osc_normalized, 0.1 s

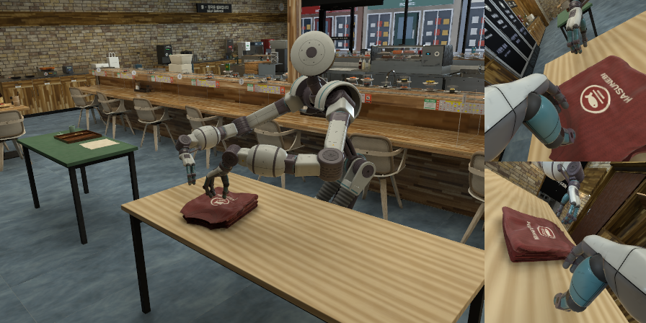R 840 -78 101, 0 27 -96, 5 96 27, 60, tips 22 17 153, 30 98 154, 6 98 154. L 754 273 143, -2 1 -100, -69 72 2, 48, tips 21 -24 153, 30 -92 155, 5 -93 155. Base. Camera 1092 2137 909, -23 -92 -30, -97 25 -4

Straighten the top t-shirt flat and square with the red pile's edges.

[-0.007, -0.011, -0.002, 0.001, 0.006, -0.032, -0.02, 0.000, 0.000, 0.000, 0.000, 0.000, 0.000, 0.000, 0.000, 0.000, 0.047, -0.054, -0.001, 0.037, 0.039, 0.001, 0.20, 0.000, 0.000, 0.000, 0.000, 0.000, 0.000, 0.000, 0.000, 0.000, 0.000, 0.000, 0.000]
